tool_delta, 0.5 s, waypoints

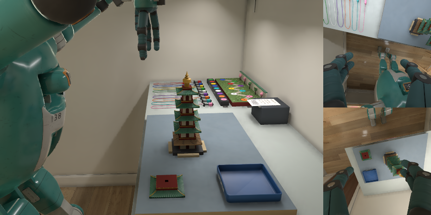R -37 102 686, 0 100 0, 14 0 99, 109, tips 0 -64 146, 12 62 147, -12 62 147. L -82 80 1097, -5 100 -7, 17 -6 -98, 108, tips 0 63 146, 12 -62 147, -12 -62 147. Base. Camera 464, -1 36 93, 100 3 0

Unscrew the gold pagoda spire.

R469542513500500544470t500512500i500480500m500480500 L511530526488483462493t500496500i500504500m500504500 B500500500
